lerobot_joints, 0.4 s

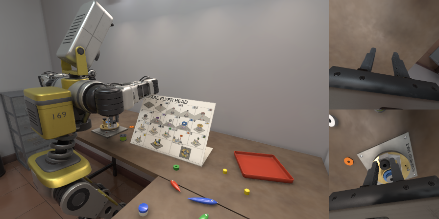R joints 93 -12 -96 89 -88 83 -164, 306 144 84, 0 0 -100, -100 10 0, 28. L joints 107 85 -101 90 -89 96 -157, 380 514 147, 0 0 -100, -32 95 0, 40. Torso joints 362. Base. Camera -273 -723 453, 75 60 -28, 63 -78 1
{"right_j1.pos": 92.5, "right_j2.pos": -12.0, "right_j3.pos": -96.4, "right_j4.pos": 88.6, "right_j5.pos": -87.5, "right_j6.pos": 83.2, "right_j7.pos": -164.1, "right_grip.pos": 25, "left_j1.pos": 107.3, "left_j2.pos": 85.2, "left_j3.pos": -101.3, "left_j4.pos": 90.1, "left_j5.pos": -88.8, "left_j6.pos": 96.1, "left_j7.pos": -156.7, "left_grip.pos": 36, "t1.pos": 361.7, "forward.pos": 0.0, "left.pos": 0.0, "turn_left.pos": 0.0}

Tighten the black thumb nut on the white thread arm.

{"right_j1.pos": 92.5, "right_j2.pos": -12.0, "right_j3.pos": -96.4, "right_j4.pos": 88.6, "right_j5.pos": -87.5, "right_j6.pos": 83.2, "right_j7.pos": -164.4, "right_grip.pos": 0, "left_j1.pos": 107.3, "left_j2.pos": 85.2, "left_j3.pos": -101.3, "left_j4.pos": 90.1, "left_j5.pos": -88.8, "left_j6.pos": 96.1, "left_j7.pos": -156.7, "left_grip.pos": 36, "t1.pos": 361.7, "forward.pos": 0.0, "left.pos": 0.0, "turn_left.pos": 0.0}
